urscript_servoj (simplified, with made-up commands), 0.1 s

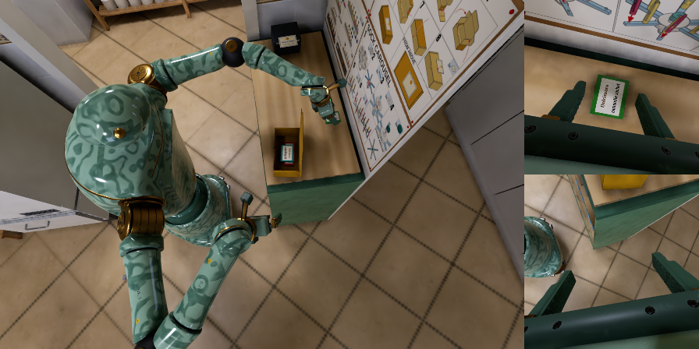R joints 147 79 -117 134 -99 81 -55, 426 -254 141, 29 35 -89, 96 -12 27, 110. L joints 111 14 -111 54 -111 65 26, 759 141 44, 50 -1 -87, -2 -100 0, 71. Torso joints 224. Base. Camera 469 -402 911, -2 35 -93, 99 -12 -7
right: servoj([2.5614, 1.3748, -2.0499, 2.3404, -1.7212, 1.4104, -0.9542])
right: rq_move(0)
left: servoj([1.9370, 0.2431, -1.9445, 0.9422, -1.9346, 1.1409, 0.4577])
left: rq_move(89)
set_torso([0.224])
set_base([0.000, 0.000, 0.0000])

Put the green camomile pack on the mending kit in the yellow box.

right: servoj([2.5610, 1.3735, -2.0500, 2.3399, -1.7211, 1.4097, -0.9535])
left: servoj([1.9130, 0.2400, -1.9452, 0.9330, -1.9434, 1.1181, 0.4691])
set_base([0.000, 0.000, -0.0001])
